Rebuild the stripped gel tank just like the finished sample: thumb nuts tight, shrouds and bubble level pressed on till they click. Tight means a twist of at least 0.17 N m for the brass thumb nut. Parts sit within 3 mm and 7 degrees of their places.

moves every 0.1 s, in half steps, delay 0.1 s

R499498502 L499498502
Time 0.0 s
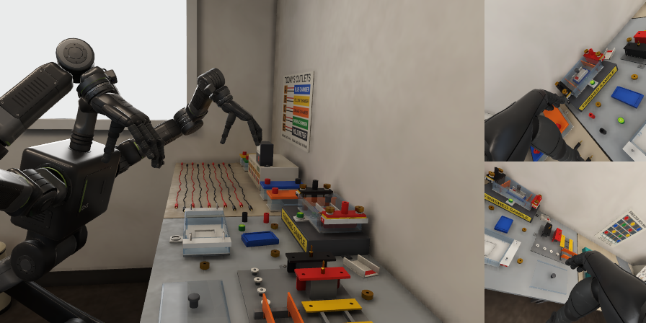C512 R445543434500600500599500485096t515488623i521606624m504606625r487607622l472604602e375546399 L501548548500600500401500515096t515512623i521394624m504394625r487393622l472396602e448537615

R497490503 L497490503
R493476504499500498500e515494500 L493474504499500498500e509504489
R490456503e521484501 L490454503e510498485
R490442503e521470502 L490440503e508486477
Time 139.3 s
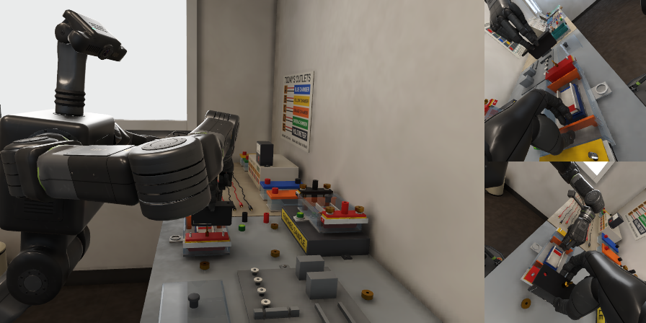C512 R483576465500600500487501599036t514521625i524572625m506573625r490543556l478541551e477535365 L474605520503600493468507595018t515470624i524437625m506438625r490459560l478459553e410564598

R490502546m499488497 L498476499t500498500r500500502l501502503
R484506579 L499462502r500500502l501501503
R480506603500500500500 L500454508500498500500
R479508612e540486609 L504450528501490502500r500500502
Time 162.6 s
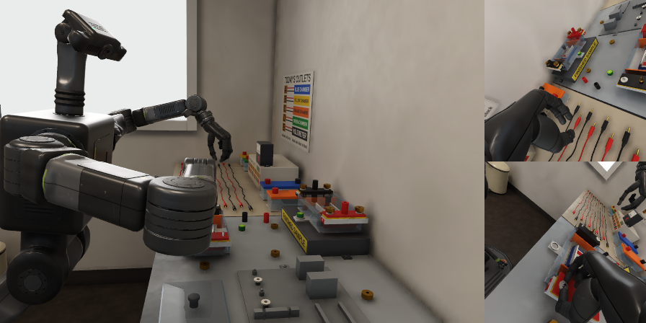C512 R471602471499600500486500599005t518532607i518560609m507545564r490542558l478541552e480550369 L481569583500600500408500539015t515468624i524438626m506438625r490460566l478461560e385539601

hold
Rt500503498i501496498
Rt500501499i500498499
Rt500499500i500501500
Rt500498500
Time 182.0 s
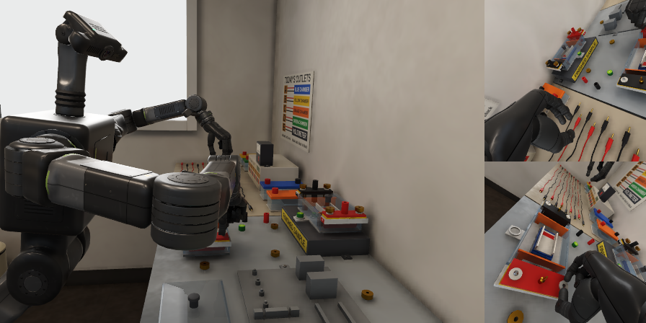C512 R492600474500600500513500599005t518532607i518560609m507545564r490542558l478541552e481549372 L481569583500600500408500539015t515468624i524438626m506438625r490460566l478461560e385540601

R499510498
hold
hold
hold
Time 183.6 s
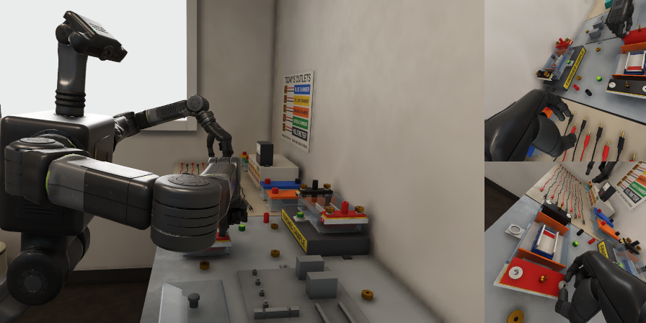C512 R492601474500600500513500599005t518532607i518560608m507545564r490542558l478541552e481550372 L481570576500600500414500551030t515475624i524431625m506431625r490460566l478461560e389542602

R504448447500512500500t500497500i500505500m500499503r500500502l500499502 L497500420500544500500e548524501
R512452414500520500500t500498499i499504499m500499506r500498503l500498504 L499498419500542500500e551528498
R514462391500524500500r501497504l500500503 L499498419500542500500e559530496
R516466377500526500500m499500506r500498504l501499505 L499500419498542501500e562532493
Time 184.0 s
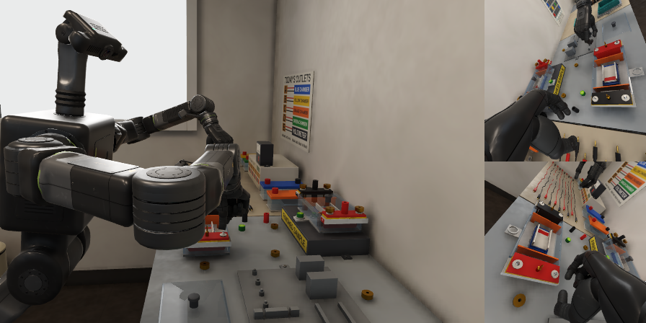C512 R494591462501600500522500598010t518529606i518565608m507544568r490541560l478540555e477545364 L481570559500600500435500576038t515480624i524427625m506427625r490460566l478461560e397547602

R516470377500526500500m499500504r500500502 L499500419500544500500
R519468379500526500500i500499500m500500504r500500502 L499498419500542500500
R519470379500526500500i500499500m500500502r500500502e410488427 L497500422500542500500
R517470379501526502500r500500502e408486436 L497498422500542500500
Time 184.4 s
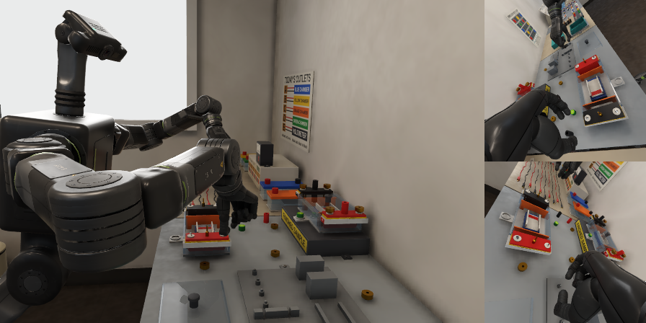C512 R497585439501600500539500592010t518529606i517565608m506544573r490539564l479539559e461543346 L481570544500600500459500591038t515480624i524427625m506427625r490460566l478461560e410553600

R517470379500526500500l500500501 L499498421500542500500
R517470379498526501500r500501501 L499500421500542500500
R517472379498526501500 L499502421500542500500
R519470379500528500500 L497500422498542501500
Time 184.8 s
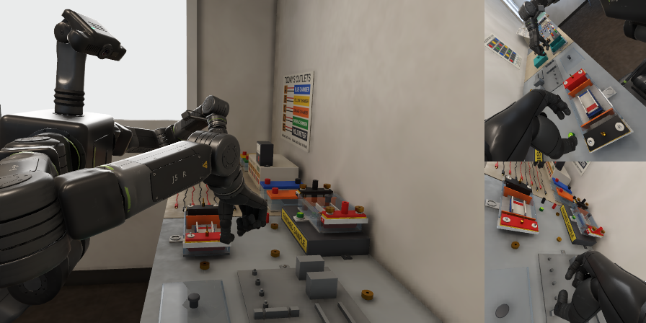C512 R500580415501600500554500584010t518529606i518565608m506544574r490540566l479539560e443542335 L481570529500600500486500599038t515480624i524427625m506427625r490460566l478461560e425558595

R517470379500528500500 L497500422498542501500
R517470379500526500500 L498500424500542500500
R517470379498526501500 L498500424500544500500
R516470384498526501500 L500498423500542500500
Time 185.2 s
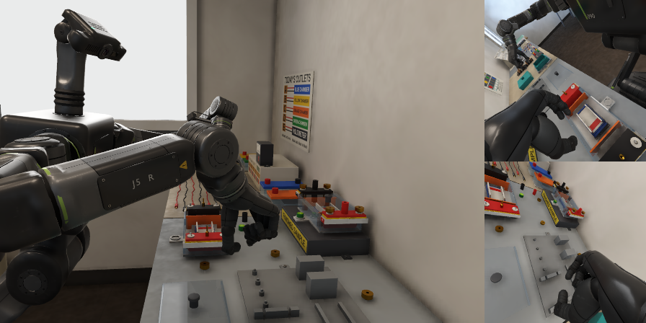C512 R504575392501600501568499573010t518529606i518565608m506544574r490540566l479539560e428542329 L481571513500600500515500599038t515480624i524427625m506427625r490460566l478461560e440561586

R515472394498524501500 L500500423500542500500
R512476414500520500500 L498500424500542500500
R509482435500514500500 L498500424500542500500
R505488464500508500500 L498500424500542500500
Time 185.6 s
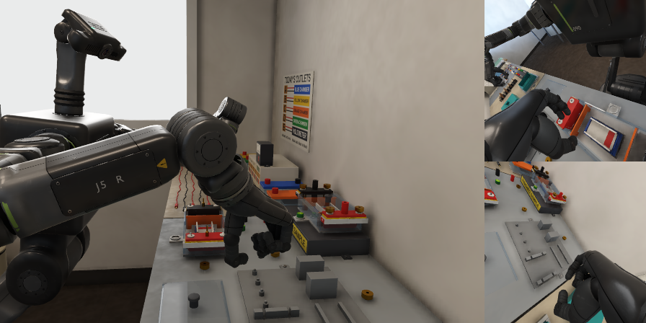C512 R507570372500600501579499562010t518529606i518565608m506544574r490540566l479539560e420542328 L481571498500600500542500591038t515480624i524427625m506427625r490460566l478461560e454562573

L496500424500542500500e555490427
L496500424498542501500e550474432
L498498424498542499500e546466432
L498500426498542499500e543458430
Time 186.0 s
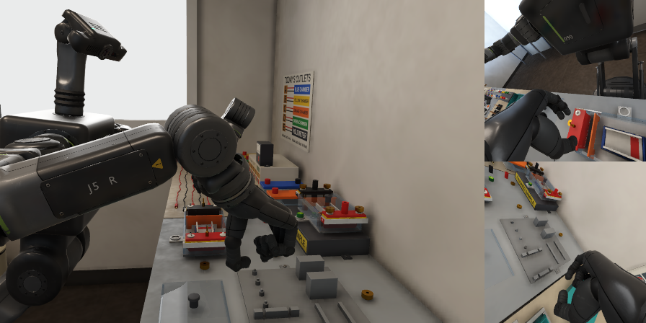C512 R507569369500600500580500560010t518529606i518565608m506544574r490540566l479539560e419542328 L480571485500600501563500578038t515480624i524427625m506427625r490460566l478461560e465560559

L498500424500544500500e539460423
L498506424500542500500e534458420
L496518424500542500500e528456422
L497552437499536498500e520478436
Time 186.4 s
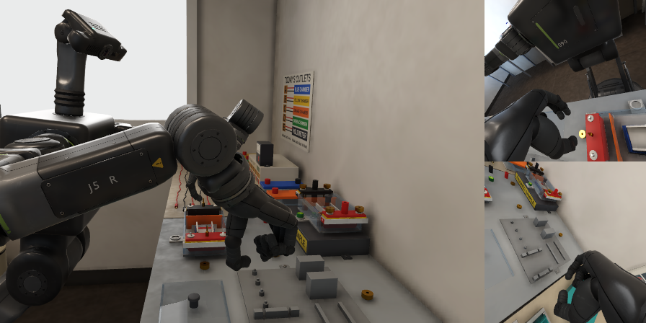C512 R507569369500600500580500560010t518529606i518565608m506544574r490540566l479539560e420542328 L480572468500600500584500554038t515480624i524427625m506427625r490460566l478461560e472552544

L499586451499528498500e511516449
L499608467498518499500e503548464
L497612482498512501500e496558478
L498608492e492556488
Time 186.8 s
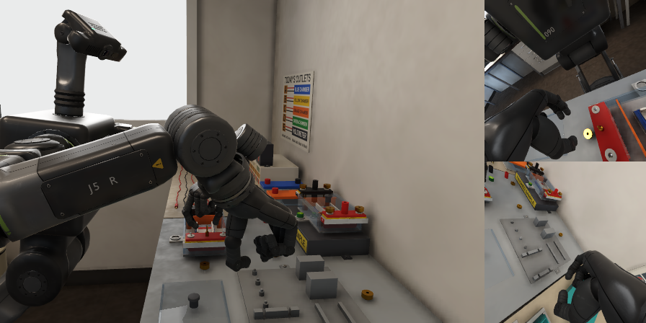C512 R507569369500600500580500560010t518529606i518565608m506544574r490540566l479539560e420542328 L480589459500600500592500538038t515480624i524427625m506427625r490460566l478461560e475553534

L497594497e492548492
L498574499
L496552501
L498528501499500498500
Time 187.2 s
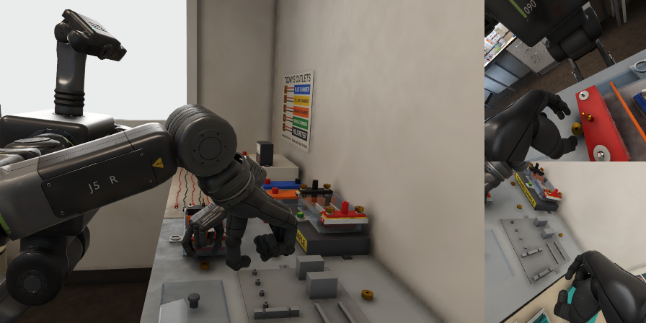C512 R507569369500600500580500560010t518529606i518565608m506544574r490540566l479539560e420542328 L480607458500600500593500537038t515480624i524427625m506427625r490460566l478461560e473563533

L499510502
hold
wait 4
R497496505 L499498502
hold
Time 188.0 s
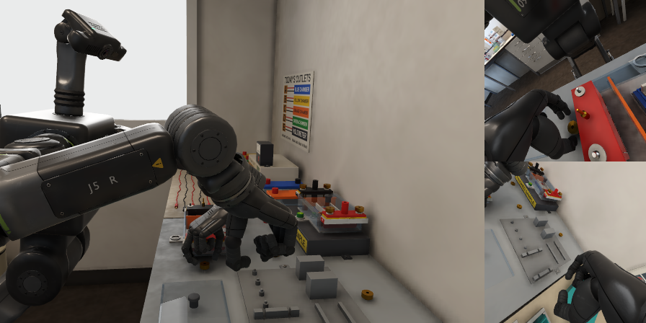C512 R507569369500600500580500560010t518529606i518565608m506544574r490540566l479539560e420542328 L480609458500600500593500536038t515480624i524427625m506427625r490460566l478461560e473565533

hold
L497498503
hold
hold
L499512502t500495500i500506500m500505500
